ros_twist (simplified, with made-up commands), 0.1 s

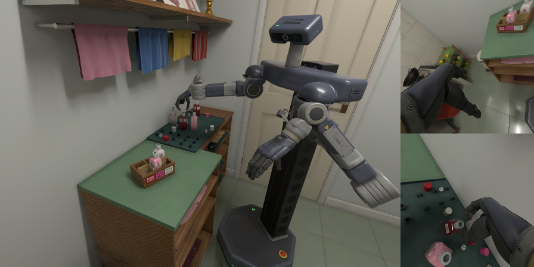R 390 -611 173, 0 0 -100, 98 -18 0, 37, tips 15 21 125, 23 72 125, 7 73 125, -10 41 66, -21 39 60. L 293 293 264, 0 0 -100, -100 0 0, 96, tips 15 12 123, 21 -106 124, 4 -106 125, -13 -107 122, -28 -104 102. Base. Camera 677 765 678, -26 -85 -45, -96 28 4

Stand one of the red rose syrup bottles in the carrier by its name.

right_twist: {linear: {x: -0.001, y: 0.003, z: -0.048}, angular: {x: 0.00, y: 0.00, z: 0.00}}
right_gripper: {position: 0.037}
right_thumb: {thumb_x: 0.000, thumb_y: 0.000, thumb_z: 0.000}
right_index: {index_x: 0.000, index_y: 0.000, index_z: 0.000}
right_middle: {middle_x: 0.000, middle_y: 0.000, middle_z: 0.000}
right_ring: {ring_x: 0.000, ring_y: 0.000, ring_z: 0.000}
right_little: {little_x: 0.000, little_y: 0.000, little_z: 0.000}
left_twist: {linear: {x: 0.000, y: 0.000, z: 0.000}, angular: {x: 0.00, y: 0.00, z: 0.00}}
left_gripper: {position: 0.096}
left_thumb: {thumb_x: 0.000, thumb_y: 0.000, thumb_z: 0.000}
left_index: {index_x: 0.000, index_y: 0.000, index_z: 0.000}
left_middle: {middle_x: 0.000, middle_y: 0.000, middle_z: 0.000}
left_ring: {ring_x: 0.000, ring_y: 0.000, ring_z: 0.000}
left_little: {little_x: 0.000, little_y: 0.000, little_z: 0.000}
cmd_vel: {linear: {x: 0.000, y: 0.000}, angular: {z: 0.00}}
